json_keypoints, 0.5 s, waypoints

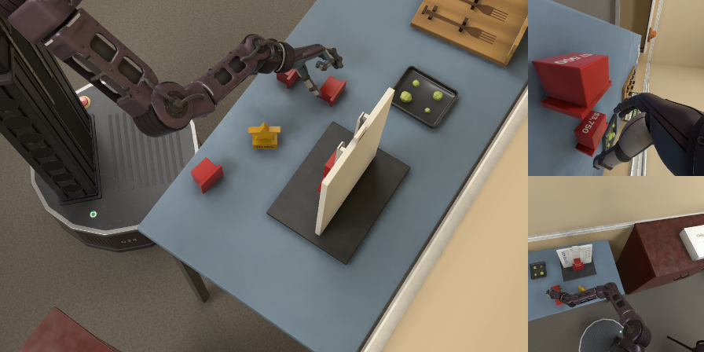R 587 -181 55, 57 -54 -63, 69 73 0, 70, tips 13 -2 105, 20 81 106, 6 81 106, -8 33 56, -18 33 50. Base. Camera 354 -907 1360, 4 37 -93, 98 -18 -3
{"arm": {"points": [519.4, -116.5, 130.1, 556.2, -213.7, 55.1, 618.2, -148.0, 54.8], "thumb": [13.1, -2.2, 104.8], "index": [19.9, 80.6, 105.6], "middle": [5.5, 80.8, 105.6], "ring": [-8.0, 33.4, 55.5], "little": [-17.8, 32.8, 50.1]}, "base": [0.0, 0.0, 0.000]}

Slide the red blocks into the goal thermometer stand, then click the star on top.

{"arm": {"points": [520.5, -117.2, 106.9, 560.7, -210.8, 31.7, 616.0, -152.1, 31.6], "thumb": [12.6, 2.7, 104.8], "index": [19.8, 74.6, 105.6], "middle": [5.5, 74.5, 105.6], "ring": [-8.1, 33.9, 55.5], "little": [-17.6, 33.0, 50.0]}, "base": [-0.1, 0.1, 0.000]}
